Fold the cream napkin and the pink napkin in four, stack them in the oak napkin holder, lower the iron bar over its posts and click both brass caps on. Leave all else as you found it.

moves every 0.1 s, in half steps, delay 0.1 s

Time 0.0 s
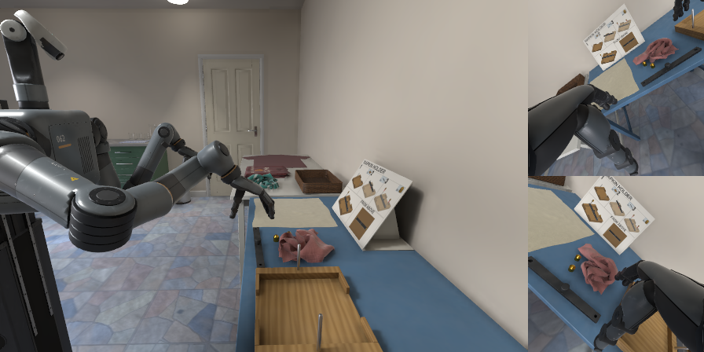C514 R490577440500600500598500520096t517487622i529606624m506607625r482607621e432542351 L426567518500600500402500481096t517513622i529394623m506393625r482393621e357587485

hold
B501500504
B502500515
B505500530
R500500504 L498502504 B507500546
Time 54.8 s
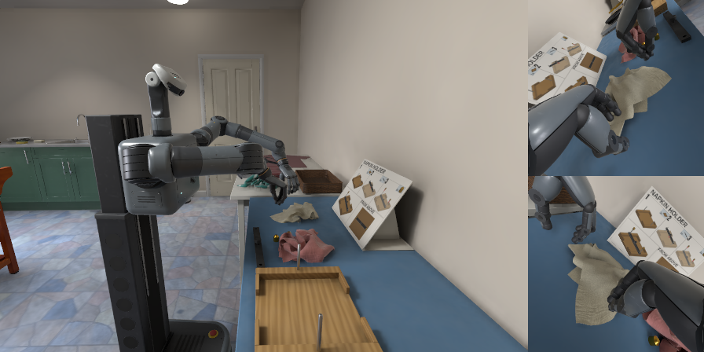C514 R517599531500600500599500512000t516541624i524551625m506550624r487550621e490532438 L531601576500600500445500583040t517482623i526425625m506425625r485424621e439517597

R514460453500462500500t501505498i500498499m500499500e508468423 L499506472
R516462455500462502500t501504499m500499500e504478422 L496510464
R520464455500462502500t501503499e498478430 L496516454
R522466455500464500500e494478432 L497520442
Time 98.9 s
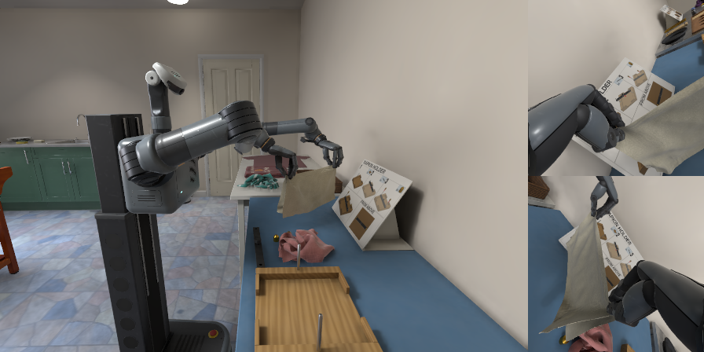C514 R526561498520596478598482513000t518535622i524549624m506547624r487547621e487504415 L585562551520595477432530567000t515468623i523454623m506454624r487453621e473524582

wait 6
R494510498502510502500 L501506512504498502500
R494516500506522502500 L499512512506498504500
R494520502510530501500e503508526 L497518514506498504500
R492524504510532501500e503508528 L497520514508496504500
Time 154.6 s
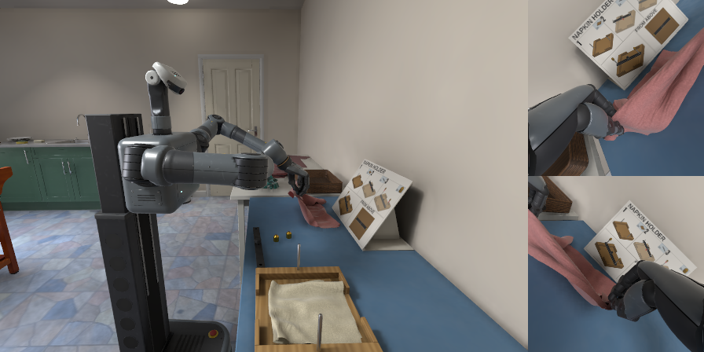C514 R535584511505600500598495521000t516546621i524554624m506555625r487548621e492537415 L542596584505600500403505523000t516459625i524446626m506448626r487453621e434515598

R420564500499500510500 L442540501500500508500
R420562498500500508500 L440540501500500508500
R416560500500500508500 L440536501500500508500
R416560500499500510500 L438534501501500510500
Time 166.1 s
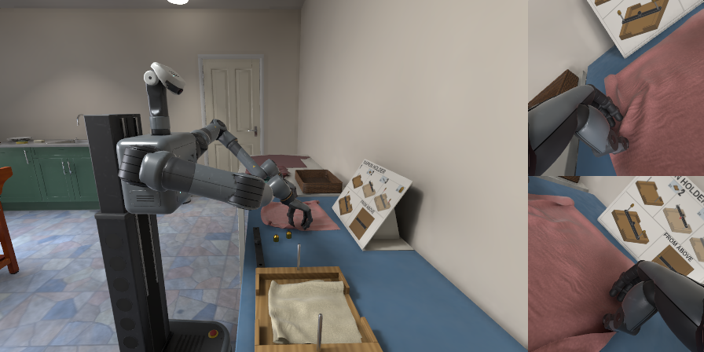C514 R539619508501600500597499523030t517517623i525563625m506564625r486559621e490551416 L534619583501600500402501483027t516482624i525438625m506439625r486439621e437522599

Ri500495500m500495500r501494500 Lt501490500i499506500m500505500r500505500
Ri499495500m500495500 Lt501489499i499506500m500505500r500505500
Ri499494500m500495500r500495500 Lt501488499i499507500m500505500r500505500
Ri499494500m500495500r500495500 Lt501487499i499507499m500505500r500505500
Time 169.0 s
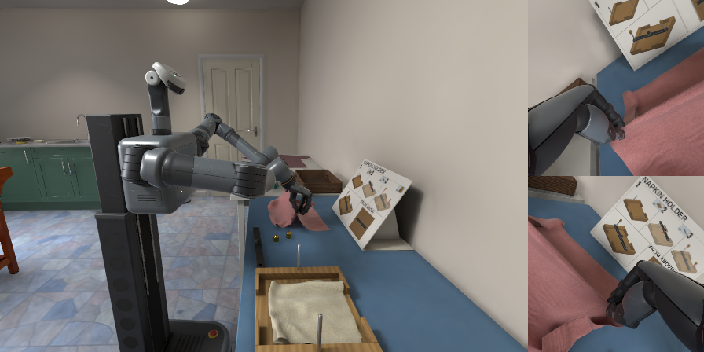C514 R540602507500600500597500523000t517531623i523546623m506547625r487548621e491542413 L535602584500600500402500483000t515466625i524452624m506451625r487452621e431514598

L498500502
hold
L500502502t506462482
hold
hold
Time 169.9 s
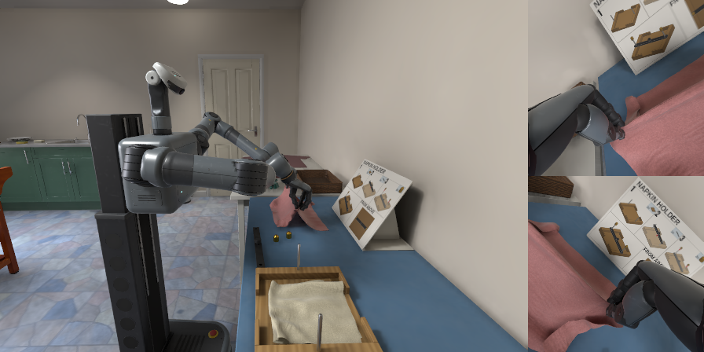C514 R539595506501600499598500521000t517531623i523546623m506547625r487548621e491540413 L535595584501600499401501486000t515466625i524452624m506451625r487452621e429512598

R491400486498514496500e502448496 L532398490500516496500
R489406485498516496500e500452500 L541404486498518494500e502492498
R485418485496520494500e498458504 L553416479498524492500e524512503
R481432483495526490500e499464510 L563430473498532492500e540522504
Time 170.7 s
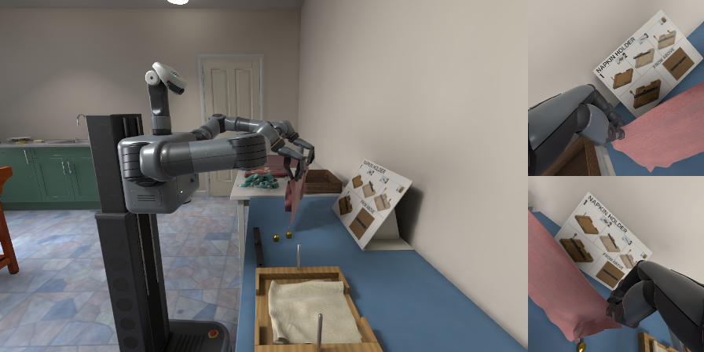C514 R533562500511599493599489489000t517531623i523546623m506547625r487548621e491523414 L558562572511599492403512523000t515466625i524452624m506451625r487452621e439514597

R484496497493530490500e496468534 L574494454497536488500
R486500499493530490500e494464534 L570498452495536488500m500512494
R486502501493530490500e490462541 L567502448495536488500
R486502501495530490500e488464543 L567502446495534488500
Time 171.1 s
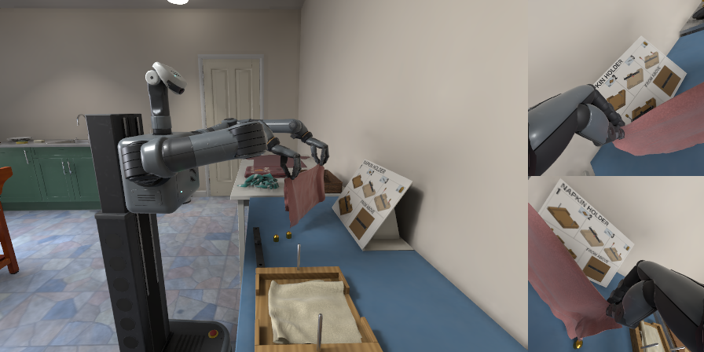C514 R530561499516598485593480468000t517531623i523546623m506547625r487548621e490516421 L573561562515598486414520547000t515465625i524452624m506450625r487452621e456519593

R488502501496524492500e488470539 L558502451497530488500
R492502500496518494500e492482530 L544502460497524490500
R494502500498512496500e495492520 L525500477498514494500
L512498493
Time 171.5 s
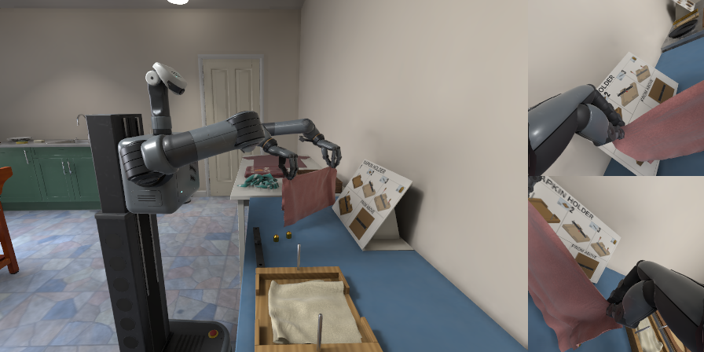C514 R528561499518596480585474453000t517531623i523546623m506547625r487548621e488510430 L584562551518596480427527563000t515465625i524452624m506450626r487452621e470526585

hold
hold
hold
hold
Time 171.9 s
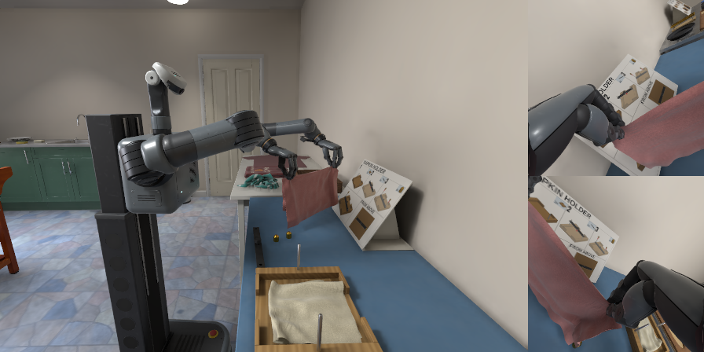C514 R528562499519596480584474452000t517532623i523546623m506547625r487548621e488510431 L585561551518596479428528564000t515465625i524452624m506450626r487452621e472526584

hold
L500500504
hold
hold
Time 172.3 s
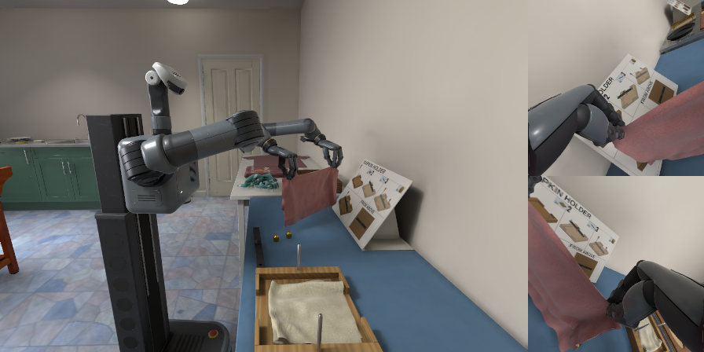C514 R528562499519596480584474452000t517532623i523546623m506547625r487548621e488510431 L585562551519596479428528563000t515465625i524452624m506450626r487452621e472526584

hold
hold
hold
hold
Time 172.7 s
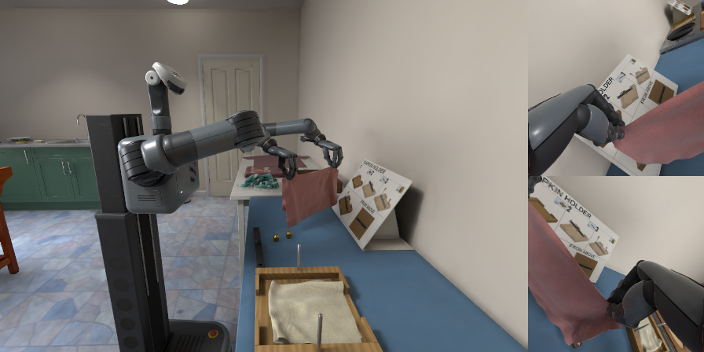C514 R528562499519596480584474452000t517532623i523546623m506547625r487548621e488510431 L585562551518596479428528563000t515465625i524452624m506450626r487452621e472526584

hold
hold
hold
hold
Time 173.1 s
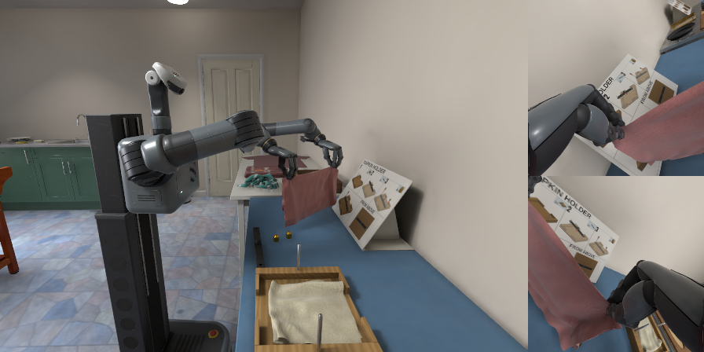C514 R528562499519596480584474452000t517532623i523546623m506547625r487548621e488510431 L585562551518596479428528563000t515465625i524452624m506450626r487452621e472526584

hold
hold
hold
hold
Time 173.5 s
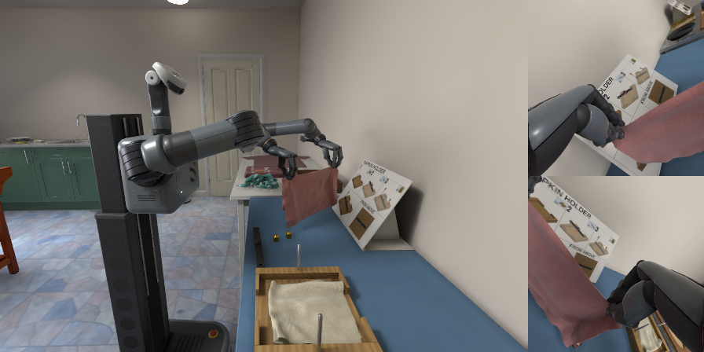C514 R528562499519596480584474452000t517532623i523546623m506547625r487548621e488510431 L585562551518596479428528563000t515465625i524452624m506450626r487452621e472526584

hold
hold
hold
hold
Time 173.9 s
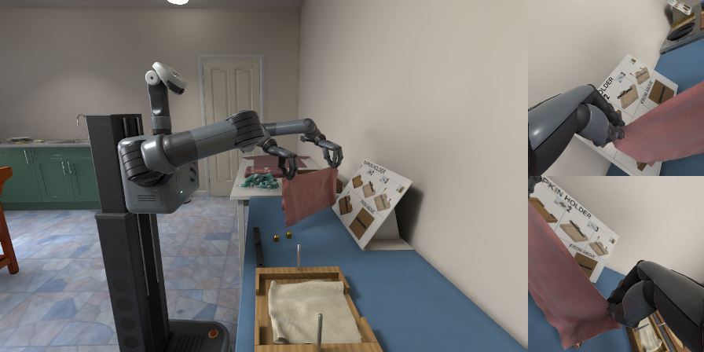C514 R528562499519596480584474452000t517532623i523546623m506547625r487548621e488510431 L585562551518596479428528563000t515465625i524452624m506450626r487452621e472526584

hold
hold
hold
R492528506504496508500e498494500 L495528510508500506500
R487558513511494513500e494484502 L489558519513500509500
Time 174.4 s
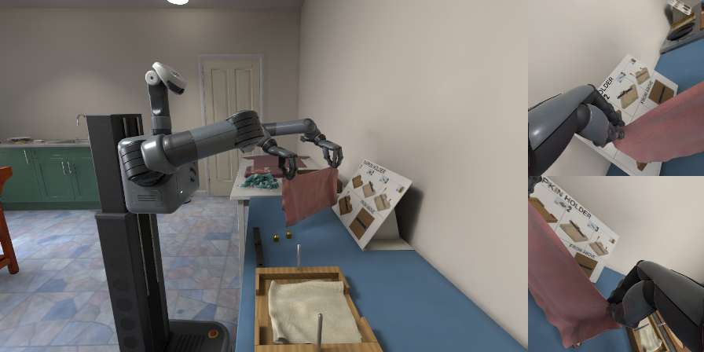C514 R528562499518596480584474452000t517532623i523546623m506547625r487548621e488510431 L585562551518596479428527564000t515465625i524452624m506450626r487452621e472526584

R481578519511492513500e496492506 L483580523513500511500
R475582523511490511500e503514512 L477584529513498509500
R458566540509488512500 L462564546510498507500
R443542555507488510500 L447538561508500508500
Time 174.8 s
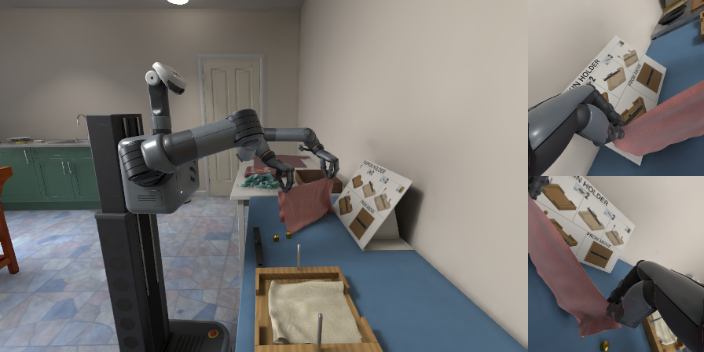C514 R524578504511599488588485455000t517532623i523546623m506547625r487548621e487509433 L580578556511599488426516566000t514465625i524452624m506450626r487452621e471529585

R433524568507488510500 L438520571508500508500
R430518572507486510500 L434516576508500506500
R432522570506484508500 L434520574508498506500
R433528568506484508500 L438528571508498508500
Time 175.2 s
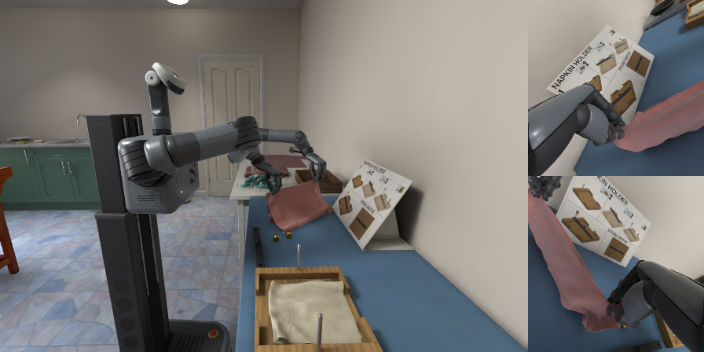C514 R511583518506600493592492462000t517532623i523546624m506547625r487548621e486514441 L567583570506600493426509566000t515465624i524452624m506450626r487452621e461528591

R435540563509484510500e488524541 L441540567508500508500
R439552559509482510500e486520539 L445550563508500508500
R447564553509482510500e488524533 L451562559508500508500
R452572545511482509500e495546522 L459572550511500509500
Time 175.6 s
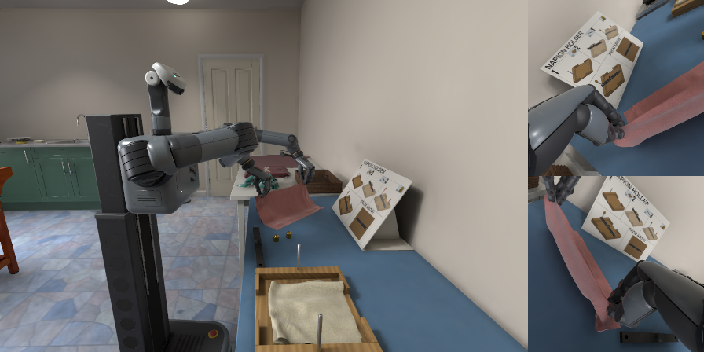C514 R498592532501600498596498472000t517532623i523547624m506547625r487548621e484519451 L555592584501600499425502566000t515465624i524452624m506450626r487452621e452526595

R460582538513486511500e501568512 L466582542512500509500
R467586530513488511500e502582506 L474584533512500509500
R475576521511490509500e500578502 L481576527511500509500
R479562513508492508500e500554496 L487560519508500508500
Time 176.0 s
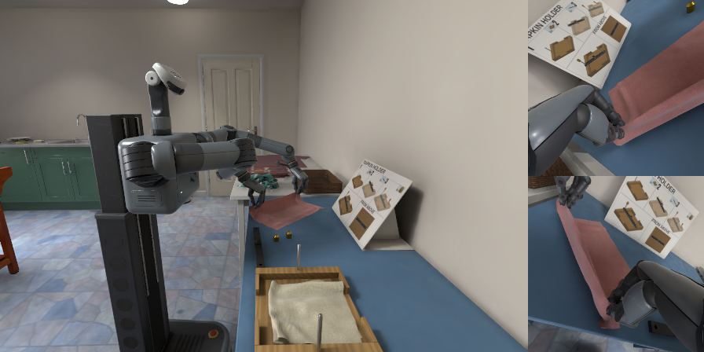C514 R491609540494600506598507480000t517532623i523547624m506547625r487548621e483531455 L547609591494600506426492567000t515464624i524452624m506450626r487452621e451529596

R486536507 L495532510
L498512506
R494502500
hold
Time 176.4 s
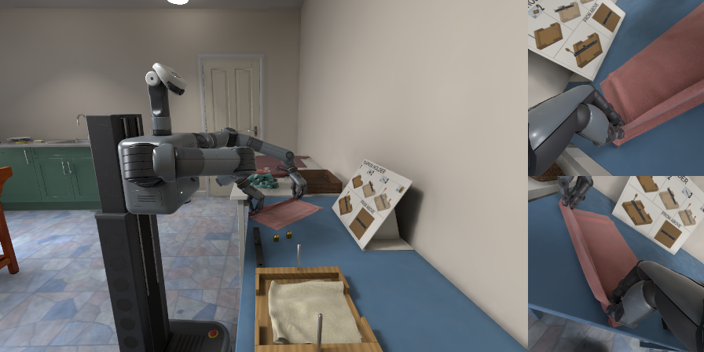C514 R490615541493599508598509482000t517533623i523547624m506547625r487548621e482538455 L546616593492599508426488566000t515464624i524452624m506450626r487452621e453532596

Rt503528489m500491495 Lt507464483i499518491m500512493
R492500502t502517495i500496498m500502499r499509501 L498498508t504478491i500505497m500501497r499491502
R490498505t500493501i502521504m500519502r498523502 L495496512t502508500i502480503m500484500r498477502
R490498505t500475501i504538502m500535501r497533501 L493496514t502527500i503463501m500467500r497468501
R492498504t499468501i503535499m500531500r497531499 L491496513t501534500i503469500m500471500r497470498
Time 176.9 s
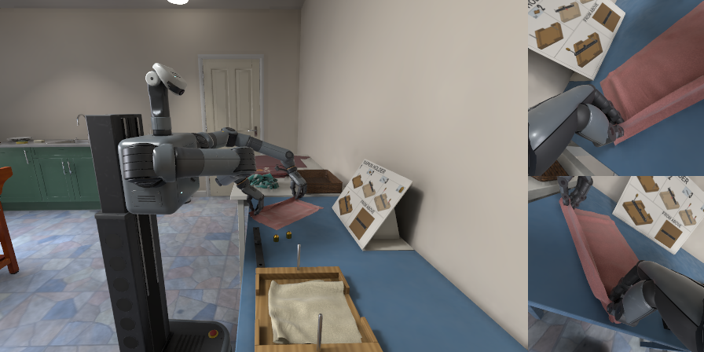C514 R489615541492599508598509482007t517534623i524557626m506558626r486562623e482538456 L545615594492599508426488566005t516464623i524442626m506441625r486438623e452532596

R496496504t500478500i502522498m500518498r498519498 L491498511t500525499i502483498m500482499
R496496504i501508498m500510498e500514496 L490498509t500510499i501492498m500491498
R496498504t500498500e498524498 L490498509m500495499
R496494504 L490492509r500499500
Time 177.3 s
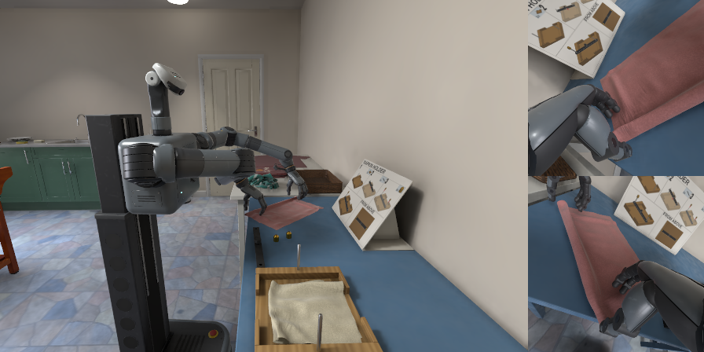C514 R488615542492599508598510483062t517506624i527586625m506585625r484587621e482539456 L543615597492599508426488566062t516494624i527415625m506415625r484414621e451531596

R496470502m500501500e502474502 L493470510i500499500
R498448500500498500500e506450498 L492448508500498500500
R500448500500488500500e508444494 L488446505500490498500
R502464500502478498500 L484464501498480498500
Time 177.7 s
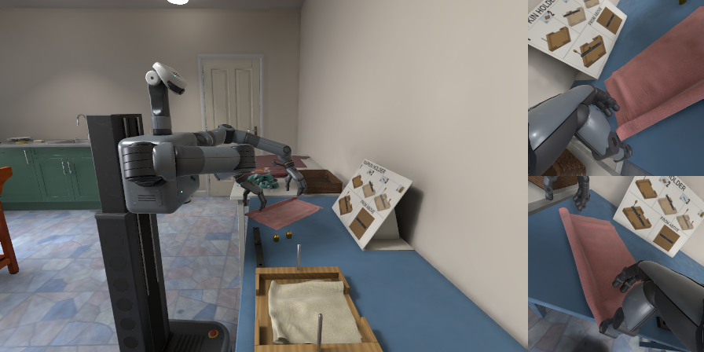C514 R488607543492599508598510484064t517506624i527587625m506587624r484587621e482536456 L542607599492599508425489565064t517494624i527413625m506413624r484413621e448528597

R506482502502470498500e509462482 L482484497498472498500
R514494503500466498500 L484494497498468498500e468474504
R520500503500464496500 L482500493498466496500
R522500503502464496500 L480500491498466496500
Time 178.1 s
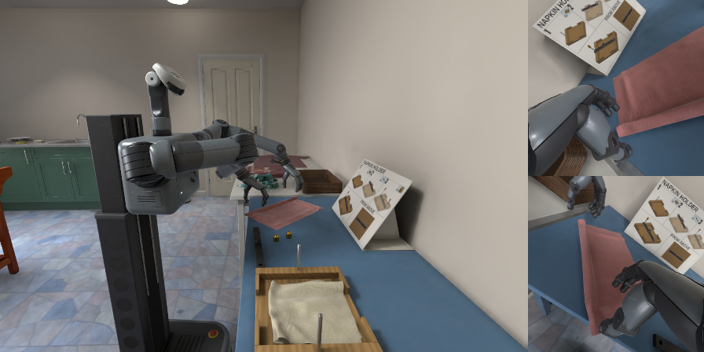C514 R489604543492599507600508504064t517506624i527587625m506587624r484587621e484528453 L539604598492600506414490551064t517494624i527413625m506413624r484413621e441522598

R526500503502464498500e514512469 L475502487498468496500
R534500504500466498500e514518469 L477500485498468496500
R540500506500466498500e511510475 L475500483496466496500
R544500508502464496500e509498478 L475500481496466496500
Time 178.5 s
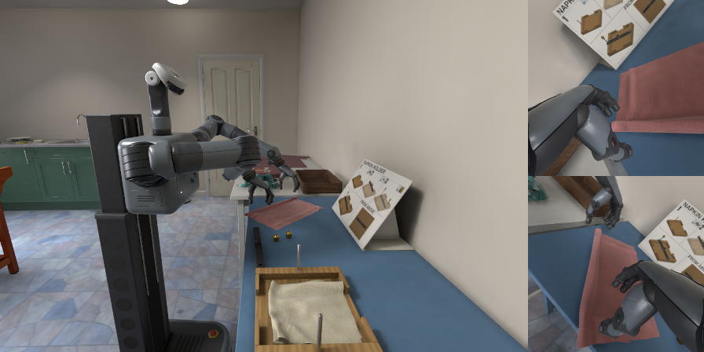C514 R496604544492600505594506533064t517506624i527587625m506587624r484587621e487529447 L533604596494600503403494525064t517494624i527413625m506413624r484413621e434516598

R549502510502464496500e507502482 L471502475496466498500
R553500509502464498500e505498486 L470500471498466498500
R559500509502464498500 L470502467498466496500
R565500511502464496500 L468502464496466496500
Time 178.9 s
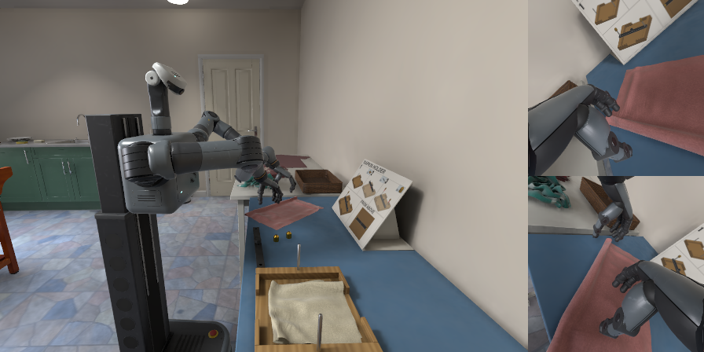C514 R507604546493600503582504557064t517506624i527587625m506587624r484587621e488528443 L527604591496600500400496500064t517494624i527413625m506413624r484413621e428511597

R569502510502466496500 L466502460496468496500
R571502512502466498500 L466502458496468496500
R577502512500464498500 L466502454496466496500
R579502514500464496500 L467502452498466496500
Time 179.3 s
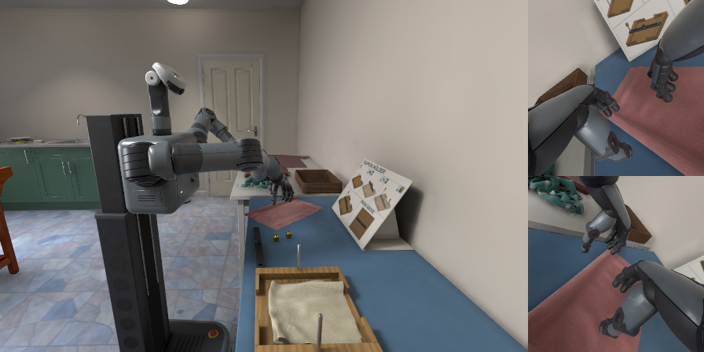C514 R522605548494600503565502576064t517506624i527587625m506587624r484587621e488530443 L520605582499600497403498476064t517494624i527413625m506413624r484413621e423507596

R567502513502472496500 L472502455498472496500
R548500508502480496500 L480502465498480498500
R528500503500488496500 L489500481
hold
